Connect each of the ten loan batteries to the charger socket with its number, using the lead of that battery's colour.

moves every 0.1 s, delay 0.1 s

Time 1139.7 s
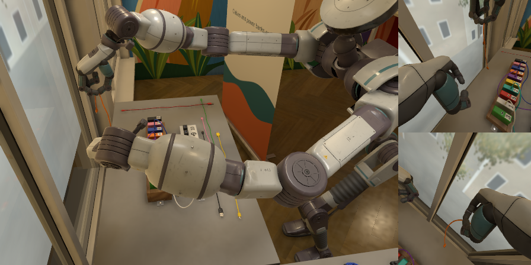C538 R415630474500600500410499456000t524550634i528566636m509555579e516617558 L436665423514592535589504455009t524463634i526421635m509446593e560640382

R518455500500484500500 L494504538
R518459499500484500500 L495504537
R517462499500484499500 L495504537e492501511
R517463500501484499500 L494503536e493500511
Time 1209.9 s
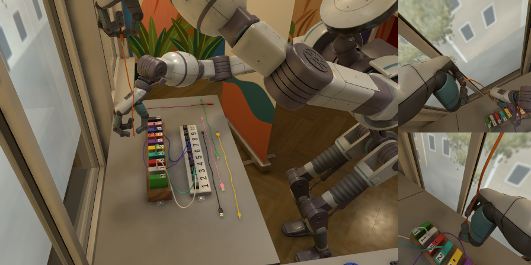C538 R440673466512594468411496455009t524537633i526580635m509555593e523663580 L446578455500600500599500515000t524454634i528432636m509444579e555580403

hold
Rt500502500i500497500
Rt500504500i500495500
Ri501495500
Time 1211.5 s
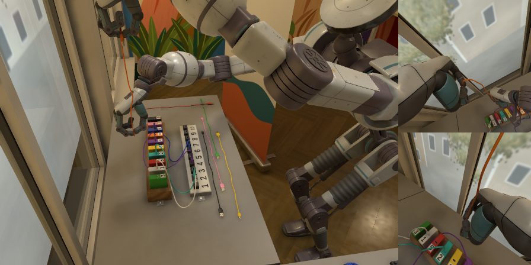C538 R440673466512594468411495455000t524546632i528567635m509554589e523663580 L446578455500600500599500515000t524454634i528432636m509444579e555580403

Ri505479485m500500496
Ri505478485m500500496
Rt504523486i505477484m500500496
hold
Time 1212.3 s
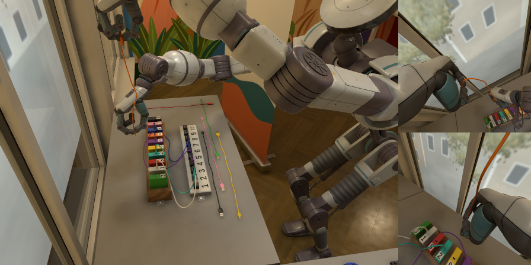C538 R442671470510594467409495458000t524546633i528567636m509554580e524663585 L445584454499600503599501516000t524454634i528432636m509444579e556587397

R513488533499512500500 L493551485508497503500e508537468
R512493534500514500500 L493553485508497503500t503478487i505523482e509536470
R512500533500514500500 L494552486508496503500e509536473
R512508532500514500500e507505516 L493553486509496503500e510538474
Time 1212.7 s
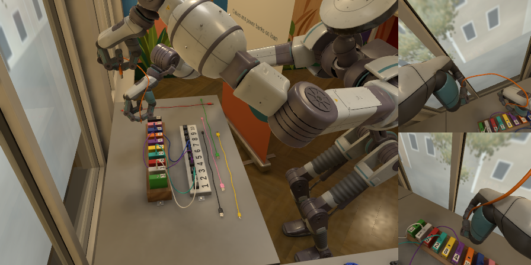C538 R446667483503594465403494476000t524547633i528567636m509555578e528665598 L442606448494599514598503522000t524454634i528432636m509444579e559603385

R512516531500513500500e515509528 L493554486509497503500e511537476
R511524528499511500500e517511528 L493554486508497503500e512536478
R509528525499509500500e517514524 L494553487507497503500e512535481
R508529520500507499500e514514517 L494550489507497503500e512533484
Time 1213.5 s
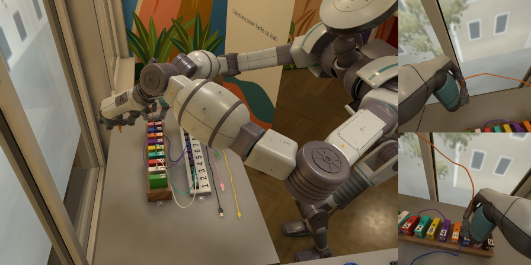C538 R453684502494593464400494501000t524547633i528567636m509555578e539674614 L437645439484593532595505531000t524454634i528432636m509444579e568627371

L500502500
L500500500500499500500
hold
L500500500500500500500
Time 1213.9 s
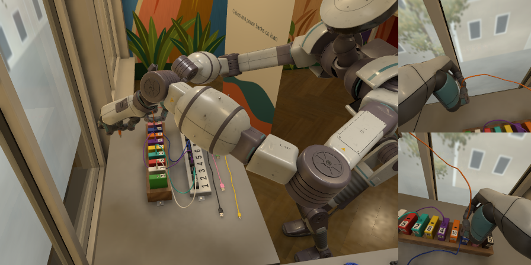C538 R453685502494593464400494501000t524547633i528567636m509555578e540674615 L437647439484593533595506532000t524454634i528432636m509444579e568628371

hold
hold
R501501496
R502502491
R502504487
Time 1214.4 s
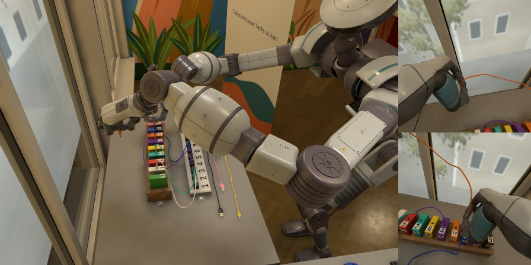C538 R454685501494593464400494501000t524547633i528567636m509555578e539675613 L437647439484593533595506531000t524454634i528432636m509444579e568628371

R501504487
R501506490
R501508493
R501509497
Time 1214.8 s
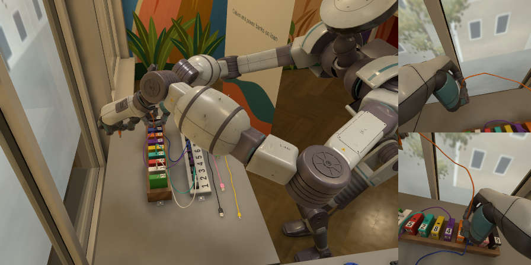C538 R454687496494593464400494501000t524547633i528567636m509555578e538677610 L437647439484593533595506531000t524454634i528432636m509444579e568628371

R500509499
R500509500
R500508500
R500505500
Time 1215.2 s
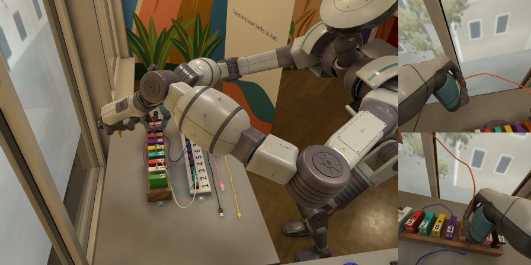C538 R454691496494593464400494501000t524547633i528567636m509555578e539679610 L437647439484593533595506531000t524454634i528432636m509444579e568628371

hold
hold
R501501500
R501502500
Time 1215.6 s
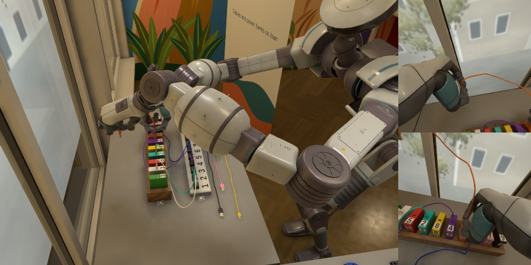C538 R454692496494593464400494501000t524547633i528567636m509555578e539679610 L437647439484593533595506531000t524454634i528432636m509444579e568628371

hold
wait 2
R500501500
R500502500
R500503500
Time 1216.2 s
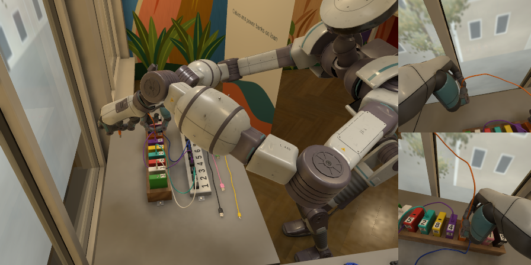C538 R455693496494593464400494501000t524547633i528567636m509555578e540679610 L437647439484593533595506531000t524454634i528432636m509444579e568628371

R500503500
R500504500
hold
R500503500
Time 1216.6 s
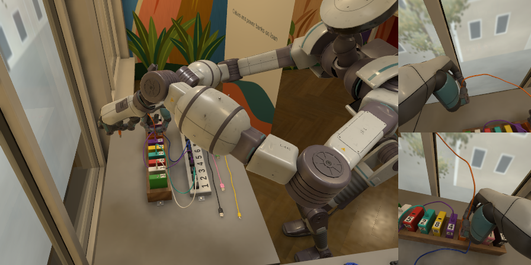C538 R455693496494593464400494501000t524547633i528567636m509555578e540680610 L437647439484593533595506531000t524454634i528432636m509444579e568628371

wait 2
R500504499
R500505499
R500506500
R500507500
hold
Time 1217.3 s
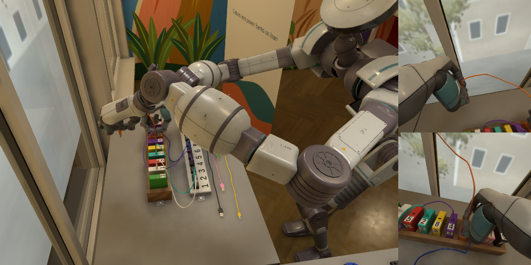C538 R455694496494593464400494501000t524547633i528567636m509555578e540680610 L437647439484593533595506531000t524454634i528432636m509444579e568628371

hold
R500507499
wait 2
R500507500
R500508500t504525484i505475482
R500510500
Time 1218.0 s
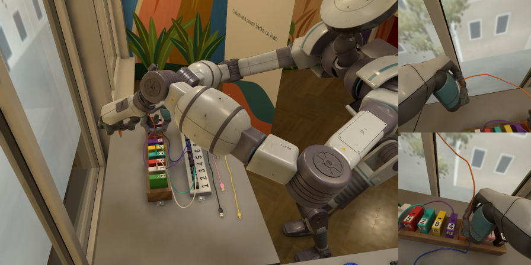C538 R455694496494593464400493501000t524547633i528567636m509555578e540680610 L437647439484593533595506531000t524454634i528432636m509444579e568628371

R500512499
R499513499
hold
R500509500
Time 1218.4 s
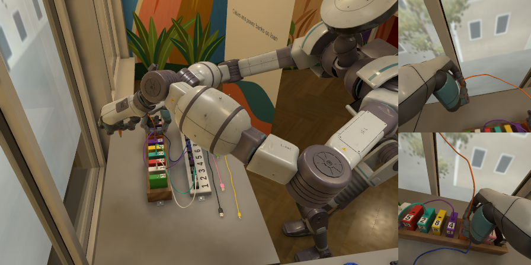C538 R455695496493593464400493501000t523547633i528567636m509555578e541681610 L437647439484593533595506531000t524454634i528432636m509444579e568628371

hold
hold
R499505500t505522487i505477484m500500501
R499502500t503511494i502489492m500499506
Rt501498499i499504498m500498510
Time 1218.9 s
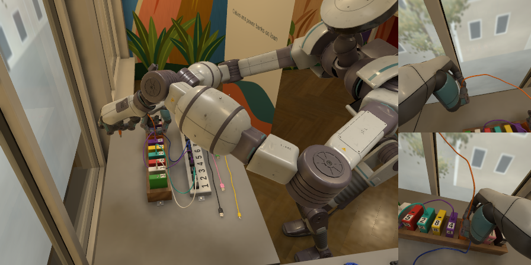C538 R455695496494593464400494501000t523547633i528567636m509555580e540681610 L437647439484593533595506531000t524454634i528432636m509444579e568628371

R500502500t501492500i499510499m500498510
Rt501491501i498511500m499500511
R500499501i499509501m499502510
R499489505t500498501i500502501m499503508
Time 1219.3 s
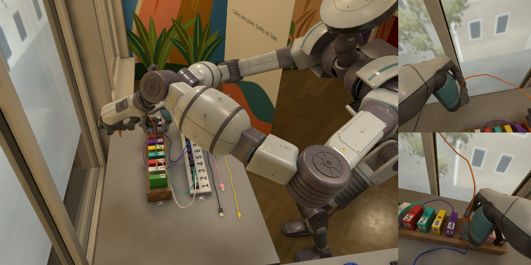C538 R455695496494593465400494501006t524539633i526578635m508553593e540681610 L437647439484593533595506531000t524454634i528432636m509444579e568628371

R498477509 L501501502
R498464515i500498500m500501501 L509503514
R499456519m500500498e494477512 L518506529
R499454525e496475515 L524509541
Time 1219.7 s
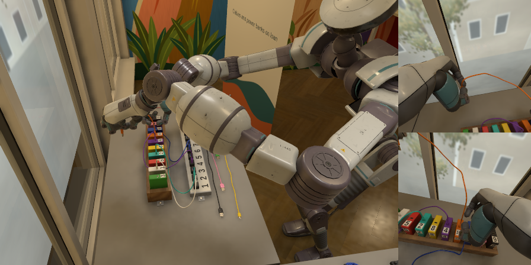C538 R454682501494593464400494501007t524539634i526577636m508555596e539674613 L441648445484593533595506531000t524454634i528432636m509444579e568629371

R498458531m500499497e500477518 L527511546
R498467538e506481523 L529511548
R498477545500501499500e512485529 L529512548
R498485550e517489532 L529511549
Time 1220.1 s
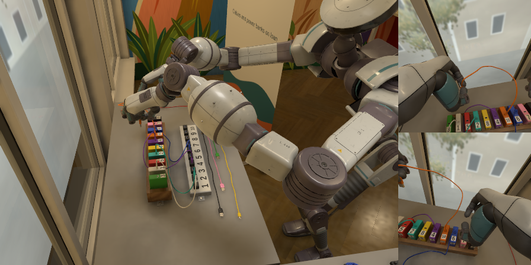C538 R453667517494593465400494502006t524539634i526577636m508555594e541666623 L453653464483593533595506532000t524454634i528432636m509444579e566630373

R498490552e521491534 L529511549
R498494553e523491534 L529511549
R498496553 L529511549
R498497552 L529512548e485503518
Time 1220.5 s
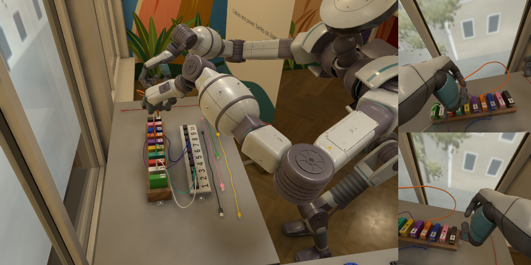C538 R452664539494593465400494502006t524539634i526577636m508554593e550663637 L465657485483593533595506532000t524454634i528432636m509444579e561632379

R498496552 L529512548e483502522
R498496553 L529512548e482504524
R498496553 L528515548e481507528
R497497551 L525522545e483509526
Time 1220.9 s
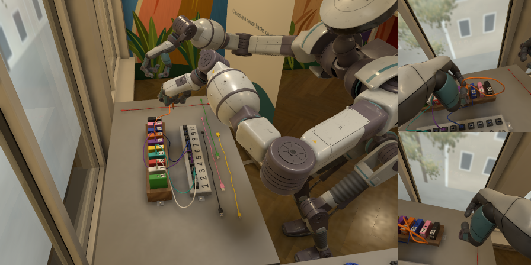C538 R451662561494593465400494502006t524539634i526577636m508554593e561658649 L477663506483593533595506531000t524454634i528432636m509444579e553634389

R498497547 L522530541
R498498538 L516541533
R499498528 L510548525e493527519
R499499515 L504551516e498527512
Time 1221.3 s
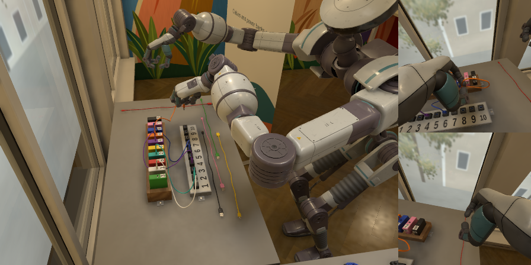C538 R451661578494593464400494502006t524539634i526577636m508554593e568655656 L484679520484593533595506531000t524454634i528432636m509444579e548643399

L501550510e501527508
L500542507e502523505
L500531505e502517503
L500515502
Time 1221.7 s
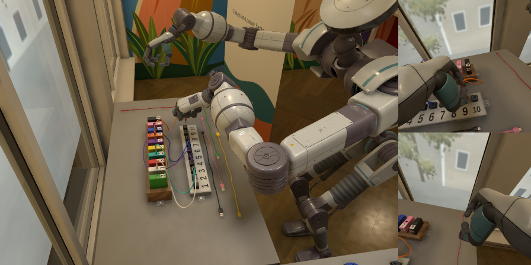C538 R450661579494593465400494502006t524539634i526577636m508554593e569655657 L485696524484593533595505531000t524454634i528432636m509444579e548652402

hold
hold
hold
L499500500
hold
